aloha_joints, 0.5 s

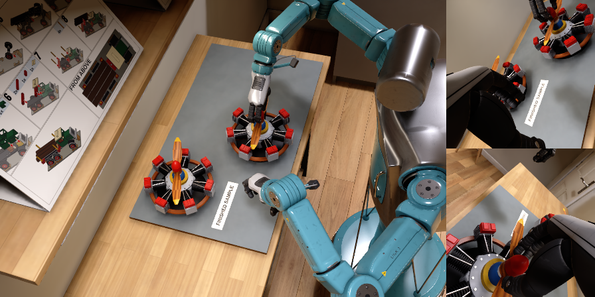R joints 117 52 -96 108 109 -57 -15, 502 -147 162, 0 0 -100, 38 93 0, 35, tips 15 22 124, 21 72 125, 4 72 125. L joints 89 54 -48 112 91 -85 4, 496 201 215, 0 1 -100, -62 78 1, 63, tips 15 -8 124, 21 -86 125, 4 -86 126. Torso joints 212. Base. Camera 491 908 1427, 8 -59 -81, -100 -3 -7
[1.553, 0.946, -0.838, 1.962, 1.596, -1.485, 0.077, 0.65, 0.015, -0.008, 0.124, 0.021, -0.086, 0.125, 0.004, -0.086, 0.126, 2.039, 0.916, -1.667, 1.889, 1.902, -0.998, -0.254, 0.36, 0.015, 0.022, 0.124, 0.021, 0.072, 0.125, 0.004, 0.072, 0.125, 0.212, 0.000, 0.000, 0.000]

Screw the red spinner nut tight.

[1.555, 0.946, -0.836, 1.963, 1.599, -1.487, 0.077, 0.66, 0.015, -0.007, 0.124, 0.021, -0.085, 0.125, 0.004, -0.086, 0.126, 1.875, 0.596, -1.481, 1.342, 2.251, -1.649, -1.417, 0.37, 0.015, 0.022, 0.124, 0.021, 0.073, 0.125, 0.004, 0.072, 0.125, 0.211, 0.000, 0.000, 0.000]
